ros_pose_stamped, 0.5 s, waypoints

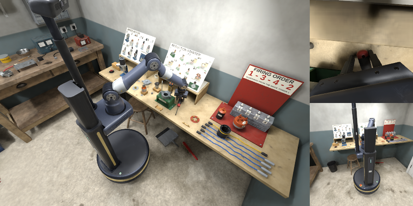R 545 -314 838, 17 7 -98, 34 -94 -1, 46. Base. Camera -321 -719 1771, 53 44 -73, 63 -77 0
pose: {position: {x: 0.5451, y: -0.3137, z: 0.8384}, orientation: {x: -0.980, y: -0.173, z: -0.092, w: 0.019}}
gripper: {position: 0.0460}
base: {forward: 0.0000, left: 0.0000, turn_left: 0.000}

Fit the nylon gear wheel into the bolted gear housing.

pose: {position: {x: 0.5473, y: -0.3290, z: 0.9209}, orientation: {x: -0.979, y: -0.170, z: -0.108, w: 0.004}}
base: {forward: 0.0000, left: -0.0001, turn_left: 0.000}
